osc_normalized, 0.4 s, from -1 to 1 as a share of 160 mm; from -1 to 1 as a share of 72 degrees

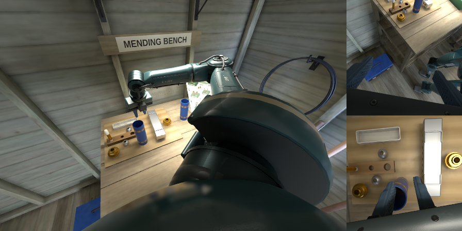R 464 -361 196, 29 -13 -95, -39 -92 0, 34. L 377 245 345, 16 -67 -73, -98 -20 -2, 110. Base. Head -57 41. Camera 75 -71 579, 41 -63 -66, -84 -54 0

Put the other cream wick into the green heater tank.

[0.399, 0.433, -0.035, 0.003, -0.003, 0.153, 0.39, 0.000, 0.000, 0.000, 0.000, 0.000, 0.000, -1.00, 0.000, 0.000, 0.000, 0.000, 0.000]
